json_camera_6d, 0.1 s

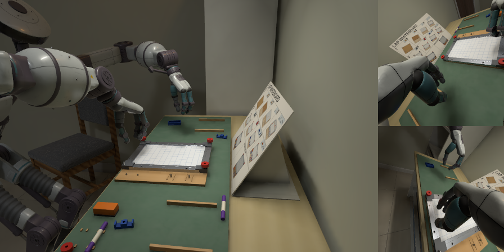R -213 39 959, 4 94 34, 71 -26 66, 28, tips 21 34 154, 34 81 155, 9 82 155. L -34 -79 1199, 4 94 34, -66 -23 72, 28, tips 22 -34 153, 34 -82 154, 9 -82 154. Base. Camera 1242, -4 -94 -34
{"right": {"position": [-0.213, 0.039, 0.959], "rotation": [-0.707, -0.215, 0.674, 0.707, -0.262, 0.657], "gripper": 0.028, "thumb": [0.021, 0.034, 0.154], "index": [0.034, 0.081, 0.155], "middle": [0.009, 0.082, 0.155]}, "left": {"position": [-0.034, -0.079, 1.199], "rotation": [-0.752, 0.250, -0.609, -0.658, -0.234, 0.716], "gripper": 0.028, "thumb": [0.022, -0.034, 0.153], "index": [0.034, -0.082, 0.154], "middle": [0.009, -0.082, 0.154]}, "base": [0.000, 0.000, 0.000]}

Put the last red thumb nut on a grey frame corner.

{"right": {"position": [-0.222, 0.061, 0.899], "rotation": [-0.544, -0.261, 0.798, 0.838, -0.205, 0.505], "gripper": 0.028, "thumb": [0.021, 0.033, 0.154], "index": [0.034, 0.081, 0.155], "middle": [0.009, 0.082, 0.155]}, "left": {"position": [-0.034, -0.079, 1.200], "rotation": [-0.752, 0.251, -0.609, -0.658, -0.235, 0.715], "gripper": 0.028, "thumb": [0.022, -0.034, 0.153], "index": [0.033, -0.082, 0.155], "middle": [0.009, -0.083, 0.154]}, "base": [0.000, 0.000, 0.000]}
